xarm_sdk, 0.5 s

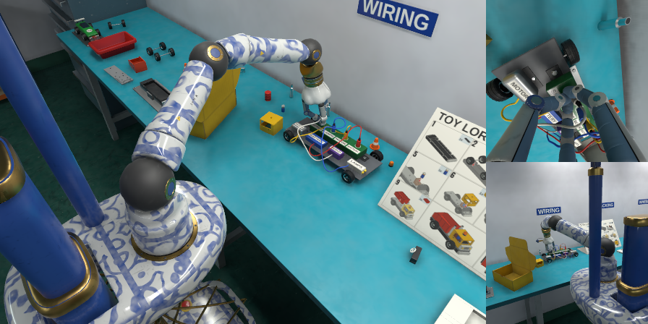R 688 83 68, 16 -16 -97, 55 -80 22, 0, tips 0 0 142, 9 -4 145, -6 5 144. Base. Camera -70 -529 790, 42 59 -69, 79 -61 -5
arm.set_servo_cartesian([688.4, 82.7, 68.5, 167.3, -2.2, 35.1])
arm.set_gripper_position(0)
arm.move_thumb(0.0, -0.4, 141.9)
arm.move_index(9.0, -3.5, 144.6)
arm.move_middle(-6.3, 4.9, 144.2)
base.move(0.0, 0.0, 0.0)

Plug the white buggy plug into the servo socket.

arm.set_servo_cartesian([693.1, 82.2, 62.4, 167.5, -2.3, 35.2])
arm.move_thumb(0.0, -9.3, 146.9)
arm.move_index(0.3, 0.7, 146.6)
arm.move_middle(-10.2, 5.7, 147.1)
base.move(0.3, 0.0, 0.0)
